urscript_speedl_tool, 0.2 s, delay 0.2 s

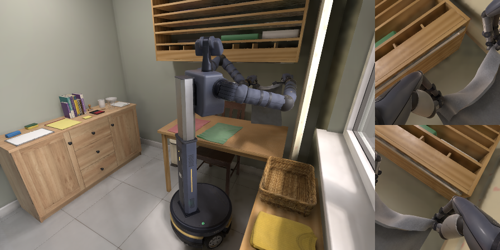R 754 293 1533, 22 57 79, 16 -82 55, 0, tips 14 42 123, 21 53 126, 5 47 124, -13 47 121, -27 49 109. L 579 317 1634, 52 57 63, -37 82 -44, 0, tips 14 -37 123, 20 -44 123, 2 -49 126, -12 -47 121, -27 -49 109. Base. Camera 788, -1 39 92, 100 3 0

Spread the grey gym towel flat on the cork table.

speedl(in_tool([-0.023, 0.059, 0.084, -0.02, 0.00, -0.01]), a=5) # right
rq_move(255) # right
set_thumb([0.000, 0.000, 0.000]) # right
set_index([0.000, 0.000, 0.000]) # right
set_middle([0.000, 0.000, 0.000]) # right
set_ring([0.000, 0.000, 0.000]) # right
set_little([0.000, 0.000, 0.000]) # right
speedl(in_tool([-0.025, -0.061, 0.084, 0.06, -0.01, -0.01]), a=5) # left
rq_move(255) # left
set_thumb([0.000, 0.000, 0.000]) # left
set_index([0.000, 0.000, 0.000]) # left
set_middle([0.000, 0.000, 0.000]) # left
set_ring([0.000, 0.000, 0.000]) # left
set_little([0.000, 0.000, 0.000]) # left
set_base([0.000, 0.000, 0.00])
